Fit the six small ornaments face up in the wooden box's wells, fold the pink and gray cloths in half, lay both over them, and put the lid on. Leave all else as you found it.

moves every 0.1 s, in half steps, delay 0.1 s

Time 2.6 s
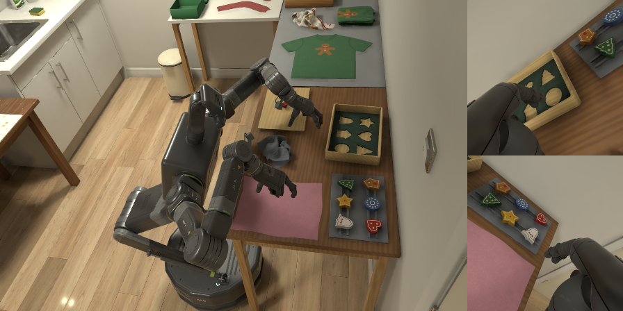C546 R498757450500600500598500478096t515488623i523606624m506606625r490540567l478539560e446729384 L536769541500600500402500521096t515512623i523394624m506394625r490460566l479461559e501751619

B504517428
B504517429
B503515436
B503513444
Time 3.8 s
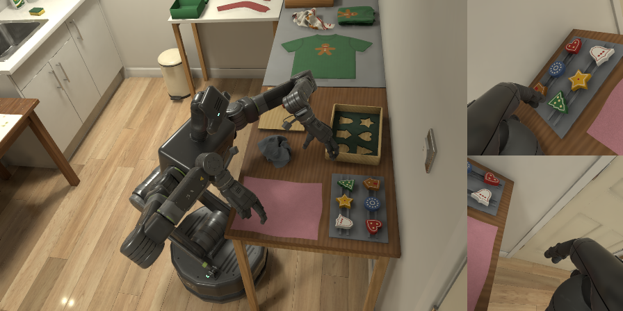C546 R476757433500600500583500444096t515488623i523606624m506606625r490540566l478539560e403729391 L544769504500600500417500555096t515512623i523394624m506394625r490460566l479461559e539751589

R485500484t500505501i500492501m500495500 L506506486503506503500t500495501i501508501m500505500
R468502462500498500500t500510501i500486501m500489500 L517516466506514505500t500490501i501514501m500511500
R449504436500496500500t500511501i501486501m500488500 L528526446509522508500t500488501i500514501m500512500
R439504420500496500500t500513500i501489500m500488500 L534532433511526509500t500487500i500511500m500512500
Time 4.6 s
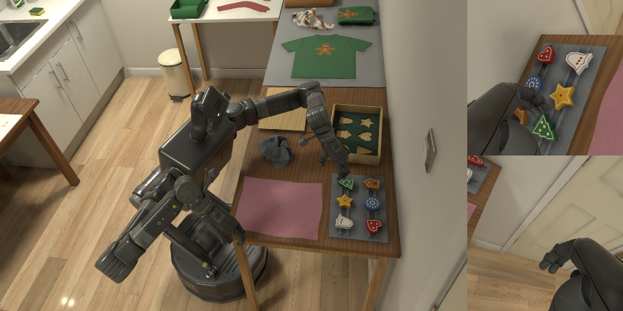C546 R457759408500600501586500449053t515512624i524579626m506582625r490540566l478539560e374749390 L555780484490598515437482575065t515493624i524413626m506412625r490460566l479461559e545755569

R432506414498496501500t500510500i500489500m500488500 L538538430512530511500t500498500i500501500e506506421
R437504421498494501500t500509500i500494500m500490500 L537536435511528509500t500494500i500503500m500503500
R448502436t500504500i500496500m500495500 L530528445509522508500t500502500i500500499
R462500455t500503500m500497500 L520520461506516507500i500500499
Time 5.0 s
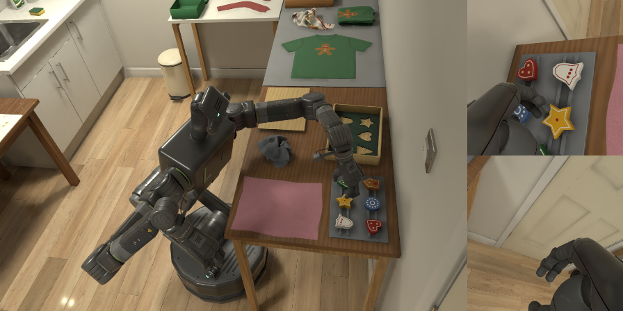C546 R444761392500600500587500451031t515523624i524569626m506569625r490540566l478539560e360758396 L561787470487596526454471584058t515488624i524416625m506415625r490460566l479461559e545756553

R481498479t500499500m500499500 L511510482i500499500
R494498495t500506499i500496499m500496499r500500499l501500499 L505502496
R499498502t500502500i500500499m500499500
Rt500504499i500499499m500498499
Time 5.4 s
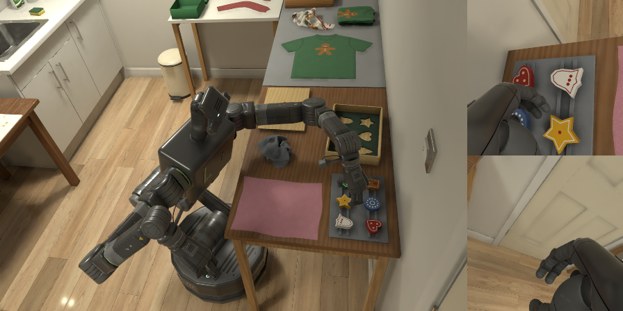C546 R442761389500600500587500451025t515526624i524565625m506566625r490540566l479539560e358759397 L563788468486595528458469585061t515491624i524414625m506415625r490460566l479461559e545757549

Rt500500501i500502500m500501500
hold
R501496504i500501501
R502494506 L499496504
hold
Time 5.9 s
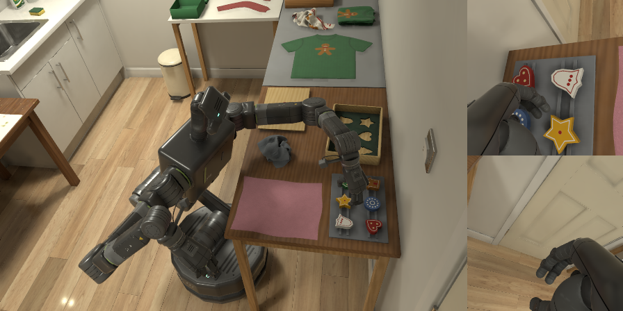C546 R442761389500600500587500451026t515526625i524567625m506567625r490540566l479539559e358759397 L563788468486595527457469585061t515491624i524415625m506415625r490460566l479461559e545757549

L499496504
hold
hold
L499504504490500495500
L497512505481500491500
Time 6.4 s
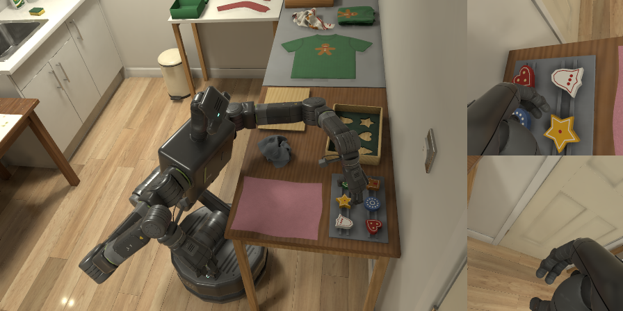C546 R442761389500600500587500451025t515526625i524567626m506567625r490540566l479539559e358759397 L563788468486595527457470585061t515491624i524415625m506415625r490460566l479461559e545757549

L498518507473500487500
L498518507471500486500
L498518507473502485500
L496518507475502487500
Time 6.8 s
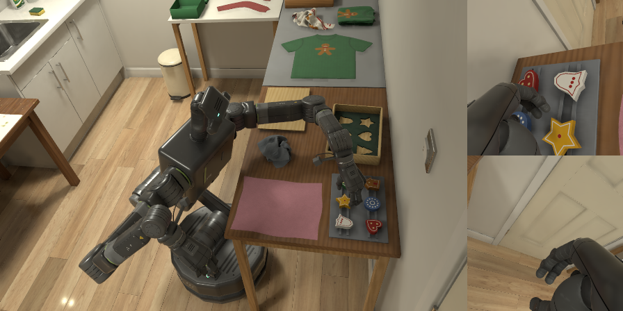C546 R442761389500600500587500451025t515526625i524567626m506567625r490540566l479539559e358759397 L563793468497600507456492589061t515491624i524415625m506415625r490460566l479461559e546763562

L497522505483500493500
L499526502
L498528501
R499498502 L499526502
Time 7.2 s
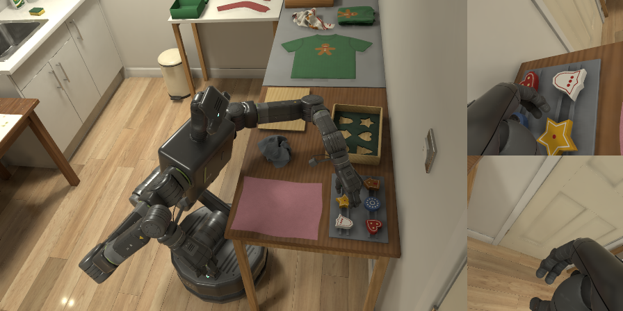C546 R442761389500600500587500451025t515526625i524567626m506567625r490540566l479539559e358759397 L563798468500600500456500590061t515491624i524415625m506415625r490460566l479461559e545768566

L499516502
hold
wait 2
Lt500495500i500505500m500505500
hold
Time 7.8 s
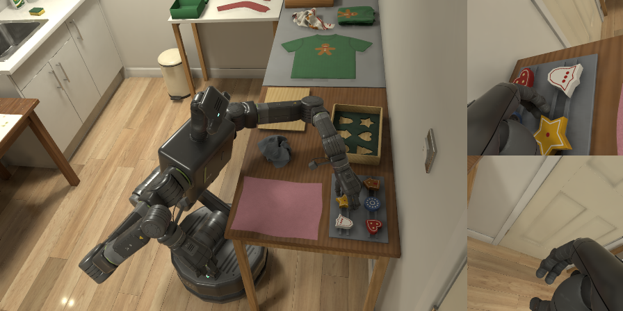C546 R442761389500600500587500451025t515526625i524567626m506567625r490540566l479539559e358759397 L563800468500600500456500590061t515491624i524415625m506415625r490460566l479461559e545769567

Lt500495500i500505500m500505500
Lt500496500i500505500m501505500
Lt500496500i500505500m501505500
Lt500496500i500505500m500505500
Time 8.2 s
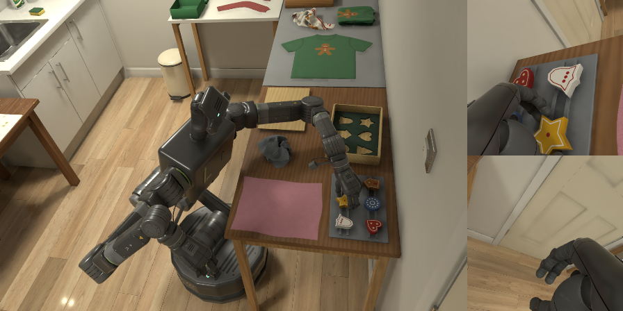C546 R442761389500600500587500451025t515526625i524567626m506567625r490540566l479539559e358759397 L563800468500600500456500590048t515485624i524422625m506422625r490460566l479461559e545769567

Lt500496500i500505500m500505500
Lt500501500i500505500m500505500
Lt500497500i500501500m500501500
Lt500490499i499502500m500502499r500499498l500500499
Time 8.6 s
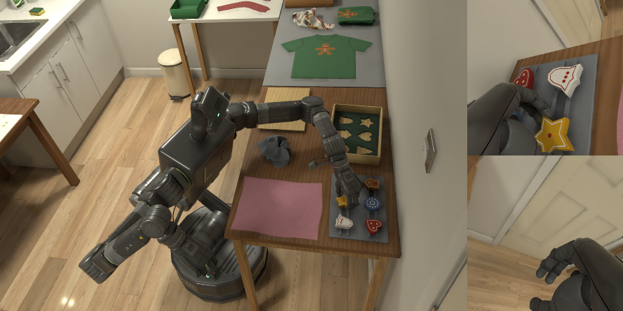C546 R442761389500600500587500451025t515526625i524567626m506567625r490540566l479539559e358759397 L563800468500600500456500590043t515484625i524426626m506427626r490460566l479461559e545769567

Lt501484497i499504499m500504498r500500497l500500497
Li499506499m500506498r500500497
L501484502t501486497i499509498m500509498r500500497l501499497e502486499
L501462502i499510498r500500497
